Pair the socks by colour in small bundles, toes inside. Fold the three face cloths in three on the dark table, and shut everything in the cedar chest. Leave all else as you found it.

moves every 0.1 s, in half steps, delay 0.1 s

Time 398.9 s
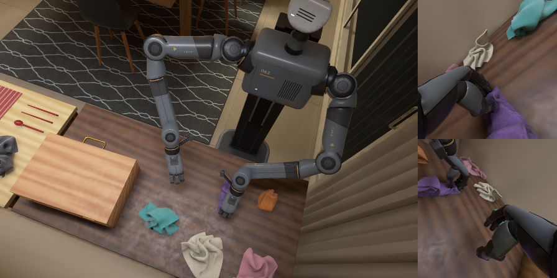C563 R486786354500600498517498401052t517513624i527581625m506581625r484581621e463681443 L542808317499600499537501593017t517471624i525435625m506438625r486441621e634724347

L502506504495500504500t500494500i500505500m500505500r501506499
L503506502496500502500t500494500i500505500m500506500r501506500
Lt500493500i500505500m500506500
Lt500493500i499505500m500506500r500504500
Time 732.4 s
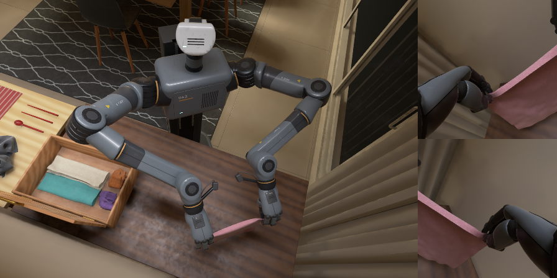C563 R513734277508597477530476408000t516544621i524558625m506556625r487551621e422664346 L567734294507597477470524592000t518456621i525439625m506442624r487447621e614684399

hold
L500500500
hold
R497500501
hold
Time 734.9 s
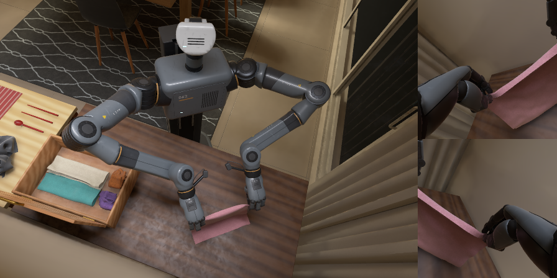C563 R507758296509597476533475409000t516544621i524558625m506556625r487551621e415676344 L561758313507597475473526593000t518456621i525439625m506442624r487447621e619694404

R487542537503500502500e496522495 L487542537504500501500
R488542535503500502500e499518494 L490542537504500501500
R490544537506500502500e499518494 L490542537506500502500
R489544538506500502500e499518494 L490542537506500502500
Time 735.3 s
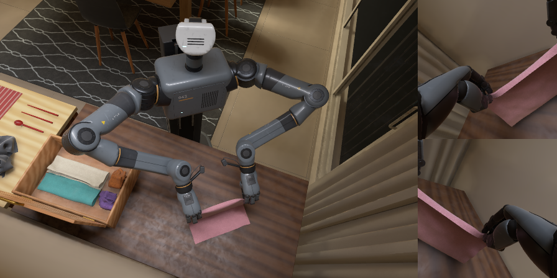C563 R504767304508597479533477408000t516544621i524558625m506556625r487551621e414681342 L559768321507597478473522594000t518456621i525439625m506442624r487447621e620699405

R489540538506500502500 L489542538508500503500
R487540537508500503500 L486540539508502503500
R486540539509500504500 L488538540508500503500
R488540540509500504500e489532498 L489538541508500503500
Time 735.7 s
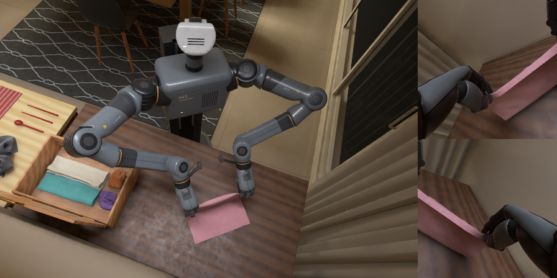C563 R501778313506599484533483407000t516544621i524558625m506556625r487551621e413686341 L555778331504599484473517595000t518456621i525439625m506442624r487447621e621704406

R488540543509500504500 L486538542511500502500t502478489
R485540543512500503500 L485538543512500503500e496512495
R485536543514500505500 L485536543517500504500
R486532542515500506500 L488532540517500504500
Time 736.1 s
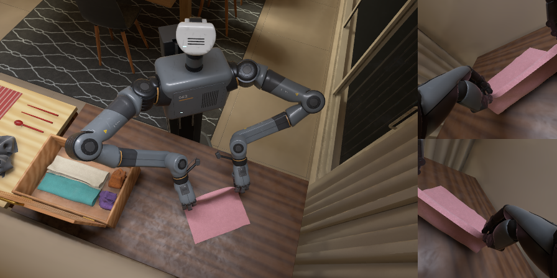C563 R498786323503600493534492406000t516544621i524558625m506556625r487551621e412692341 L552786340502600492472508596000t518456621i525439625m506442624r487447621e620707405

R489526538517500507500 L490526539517500504500
R490520537519500508500 L490520537518500505500
R491516535520500506500 L489516534520500506500
R490514532520500506500e504486498 L490514532523500506500
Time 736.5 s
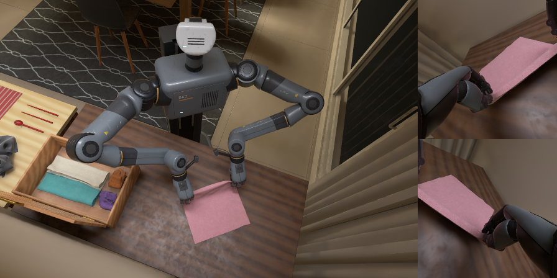C563 R496792332498600506534506406000t516544621i524558625m506556625r487551621e412693340 L550792349498600505472494596000t518456621i525439625m506442624r487447621e620708406

R489510527522500507500 L491510528521502505500
R493506522519500508500 L492506523518502505500
R496502517514500505500 L496502517515500506500
R497500512509500504500 L498500511511500502500
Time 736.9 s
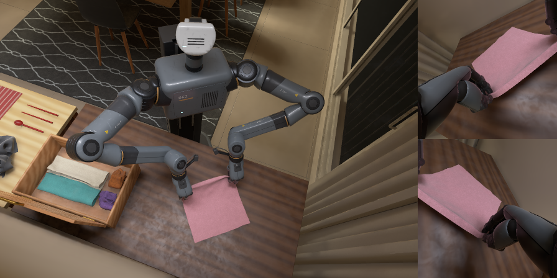C563 R494794338493598520533521408000t516544621i524558625m506556625r487551621e414690340 L547794355494598520474479594000t518456621i525439625m506442624r487447621e620707406

L498500506504500501500
R499500502502500501500 L499500502
R500500500
hold
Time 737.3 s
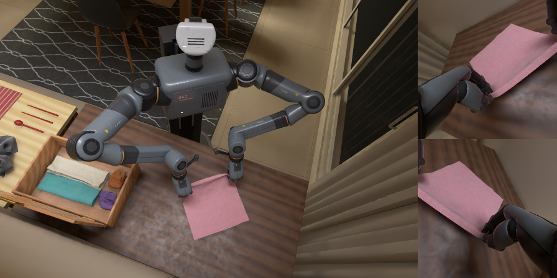C563 R493794339492597523533524409000t516544621i524558625m506556625r487551621e414690340 L547794356493597523473476593000t518456621i525439625m506442624r487447621e620707405

R501500498
R503500492502500501500 L503500492503500499500e499490494
R504500483506500502500 L504500483506500502500e495486487
R507500471509500504500 L509500472509500504500
R511500462512500503500 L512500465512500503500
